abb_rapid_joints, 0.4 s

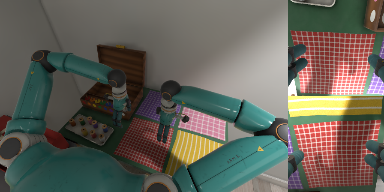R joints 139 86 -84 132 -65 88 80, 376 -193 923, 0 0 -100, -100 8 0, 91, tips 0 -57 146, 12 51 147, -12 51 147. L joints 147 51 -90 115 -63 80 86, 393 18 924, 1 1 -100, 100 -8 1, 91, tips 0 57 146, 12 -51 147, -12 -51 147. Torso joints 332. Base. Camera -5 -226 1479, 70 24 -68, 30 -95 -3
T_ROB_R: MoveAbsJ [138.7,85.5,-84.3,132.4,-65.0,87.8,80.4], vmax, fine, tool0;
T_ROB_R: g_MoveTo 90.9;
T_ROB_R: Set_thumb [0.0,-56.9,145.8];
T_ROB_R: Set_index [11.5,51.0,146.8];
T_ROB_R: Set_middle [-11.5,51.0,146.8];
T_ROB_L: MoveAbsJ [147.3,51.5,-89.8,115.0,-63.2,80.0,85.9], vmax, fine, tool0;
T_ROB_L: g_MoveTo 91.0;
T_ROB_L: Set_thumb [0.0,57.0,146.0];
T_ROB_L: Set_index [11.5,-51.1,146.9];
T_ROB_L: Set_middle [-11.5,-51.1,146.9];
Set_torso [331.9];
Set_base [0.0,0.0,0.0];

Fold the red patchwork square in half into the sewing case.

T_ROB_R: MoveAbsJ [135.2,85.2,-85.5,134.5,-69.1,84.7,81.7], vmax, fine, tool0;
T_ROB_R: g_MoveTo 63.2;
T_ROB_R: Set_thumb [0.0,-44.3,145.8];
T_ROB_R: Set_index [11.5,34.4,146.8];
T_ROB_R: Set_middle [-11.5,34.4,146.8];
T_ROB_L: MoveAbsJ [145.0,49.9,-91.2,116.4,-66.5,77.2,88.1], vmax, fine, tool0;
T_ROB_L: g_MoveTo 64.1;
T_ROB_L: Set_thumb [0.0,44.4,146.0];
T_ROB_L: Set_index [11.5,-34.6,146.9];
T_ROB_L: Set_middle [-11.5,-34.7,146.9];
Set_base [-0.2,-0.1,0.0];
